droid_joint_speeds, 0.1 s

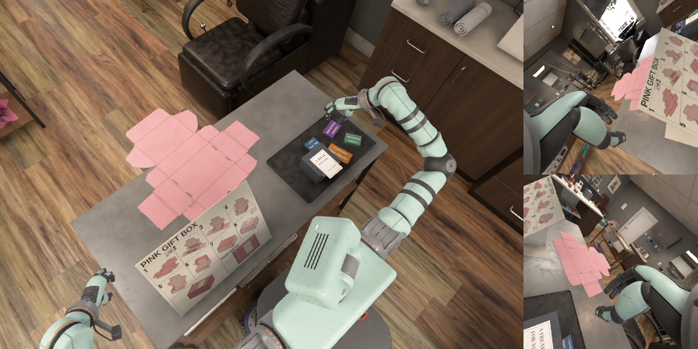R joints -5 97 44 98 145 -89 8, 419 -419 344, 14 9 -99, 81 56 17, 24, tips 13 21 105, 18 57 105, 4 57 105. L joints 9 94 34 99 143 -95 13, 422 419 342, 14 -11 -98, -80 57 -17, 24, tips 12 -21 105, 18 -57 105, 4 -57 105. Torso joints 236. Base. Camera 85 252 1252, 32 -33 -89, -66 -75 4

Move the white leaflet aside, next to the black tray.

[0.00, 0.01, -0.02, -0.01, 0.00, 0.01, -0.02, 0.70, 0.000, 0.000, 0.000, 0.000, 0.000, 0.000, 0.000, 0.000, 0.000, 0.01, 0.01, -0.02, 0.00, 0.00, 0.02, -0.01, 0.71, 0.000, 0.000, 0.000, 0.000, 0.000, 0.000, 0.000, 0.000, 0.000, 0.000, 0.070, 0.138, 0.09]
